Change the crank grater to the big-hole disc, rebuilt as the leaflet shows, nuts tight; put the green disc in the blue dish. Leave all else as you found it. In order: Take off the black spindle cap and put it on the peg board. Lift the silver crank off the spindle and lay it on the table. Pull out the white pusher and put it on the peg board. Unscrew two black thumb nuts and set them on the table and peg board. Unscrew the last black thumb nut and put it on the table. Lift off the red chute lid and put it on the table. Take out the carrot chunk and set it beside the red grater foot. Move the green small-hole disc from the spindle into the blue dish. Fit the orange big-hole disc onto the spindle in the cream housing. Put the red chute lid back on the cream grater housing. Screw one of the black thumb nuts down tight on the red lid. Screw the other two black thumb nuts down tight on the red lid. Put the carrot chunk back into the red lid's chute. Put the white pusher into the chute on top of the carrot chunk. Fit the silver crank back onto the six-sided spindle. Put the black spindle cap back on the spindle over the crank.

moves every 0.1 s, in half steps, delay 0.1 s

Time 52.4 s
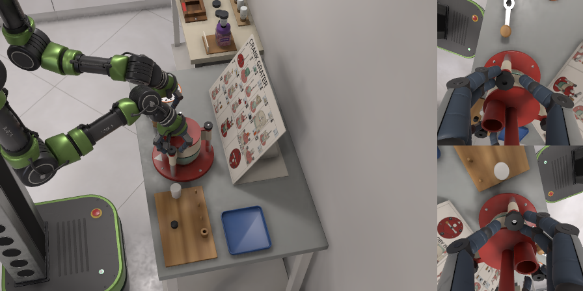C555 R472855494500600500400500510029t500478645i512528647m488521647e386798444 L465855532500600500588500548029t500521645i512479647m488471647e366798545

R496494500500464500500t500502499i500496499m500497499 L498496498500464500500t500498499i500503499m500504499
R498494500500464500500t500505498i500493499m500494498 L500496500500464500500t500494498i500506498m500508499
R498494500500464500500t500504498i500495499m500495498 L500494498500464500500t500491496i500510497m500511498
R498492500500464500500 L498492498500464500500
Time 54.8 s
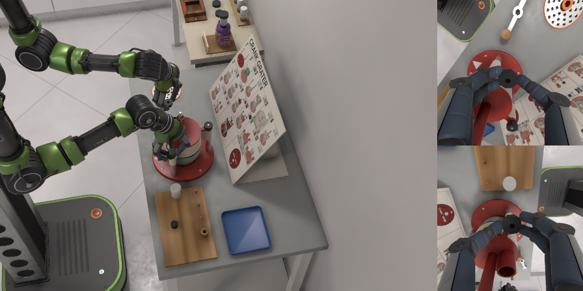C555 R471853485499600500402499479022t500482644i512522646m488519647e380798439 L468852541499600500565501576022t500518645i512481647m488478646e373797545

R495572402500542500500 L543546627502512498500t500492497i500509497m500503499
R495578414498540498500t500504499i500498499m500494498 L543546629502512498500t500491497i500510497m500504499
R496590432498530498500t500505499 L543546629500512498500
R495602444t500506499i500497499m500493498 L545548629500512498500t500491497i500512496m500505499
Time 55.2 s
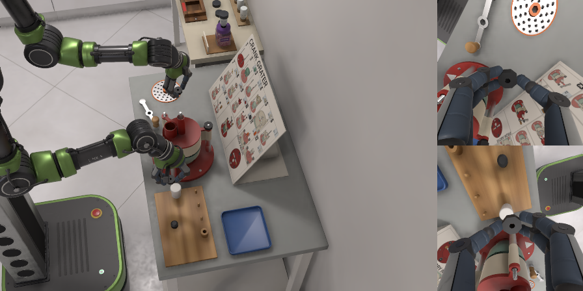C555 R471864469499600501400499502022t500482644i512522646m488519647e375798437 L476860561499600500569501572021t500517645i512480647m488478646e378797547

R496606462t500507498i500497499m500492497 L545548629500512498500
R497600476t500508498i500496499m500491497 L543552625502512498500
R499580490t500508497i500495499 L538566616502510498500
R498554496t500509497m500490497 L534582602502510498500
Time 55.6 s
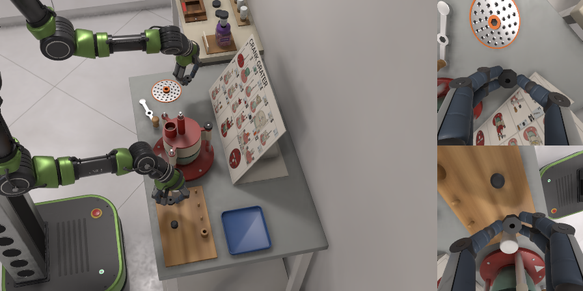C555 R471881462499600500400499509021t500482645i512521645m488519646e376798437 L484868582499600499574501567020t500517645i512481647m488479646e388794553

R498528498 L524594575
Rt500505498i500497499m500493498 L515596547
Rt500502500i500499500m500498500 L505580522
R498496500t500499500i500501500m500501500 L500556506
